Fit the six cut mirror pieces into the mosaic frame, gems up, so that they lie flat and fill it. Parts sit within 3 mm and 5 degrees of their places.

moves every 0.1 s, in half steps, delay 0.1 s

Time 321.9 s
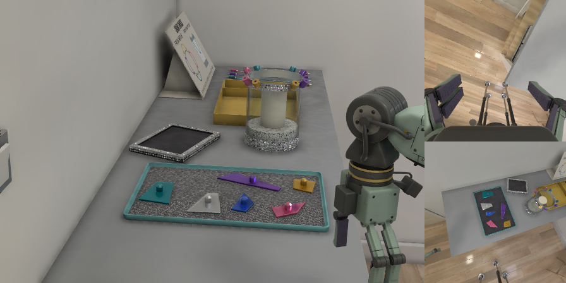C521 R560634471500600500471500596120e635593425

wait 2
B500497500
B500494499
B499491499
B499488499
B499485499
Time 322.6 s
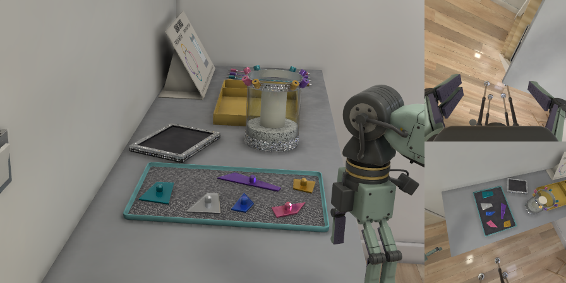C521 R559634474500600500471500596120e634593427

B499482498
B499480498
B499477498
B499475497
B498472497
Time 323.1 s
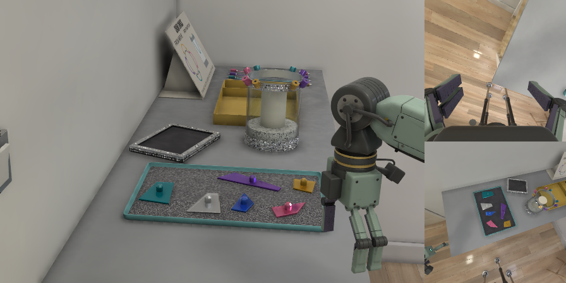C521 R556634485500600500472500596120e631593437

B498469497
B498467497
B498465496
B498463496
B498461496
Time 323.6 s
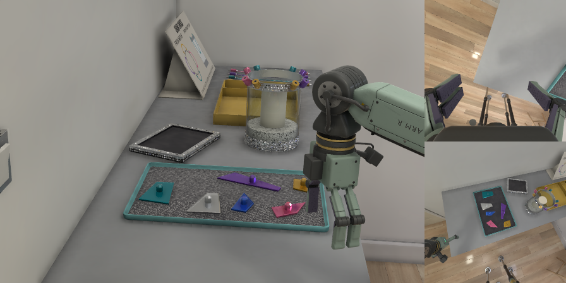C521 R551634506500600500473500596120e626593458

B498460496
B498459496
B497458496
B497456496
B497454496
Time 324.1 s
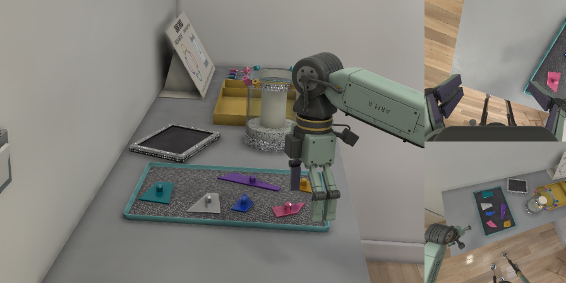C521 R547634527500600500474500597120e621593476

B498454495
B497454495
B497453495
B497453496
B498453496
